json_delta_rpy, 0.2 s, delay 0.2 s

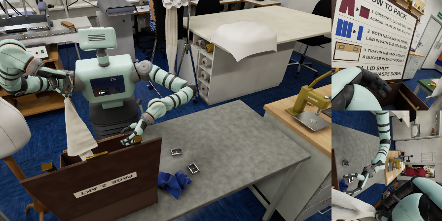R 551 -128 531, 57 23 -79, -37 93 0, 0, tips 16 38 103, 19 47 106, 5 37 102. L 559 35 290, -9 -91 -41, -100 9 0, 46, tips 12 -10 104, 18 -68 105, 4 -69 105. Base. Camera 1250 46 935, -77 20 -61, 27 96 -2

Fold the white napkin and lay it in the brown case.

{"left": {"grip": 0.57}}
